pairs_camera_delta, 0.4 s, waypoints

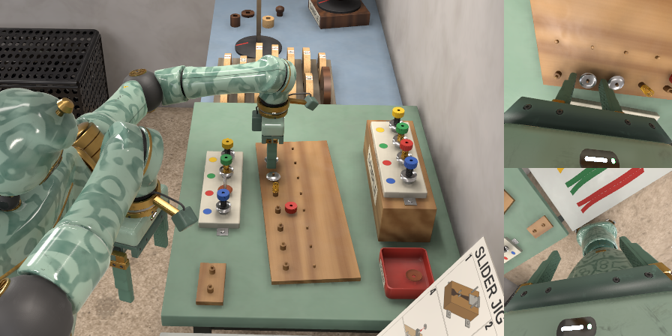R -161 146 1095, -1 79 61, -32 57 -75, 110. L 44 -27 1646, -1 79 61, -2 61 -79, 43. Base. Camera 1014, 1 -79 -61

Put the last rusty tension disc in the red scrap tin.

L: position x=-8 y=-20 z=-25 | base forward=+0 left=+0 turn_left=+0.0
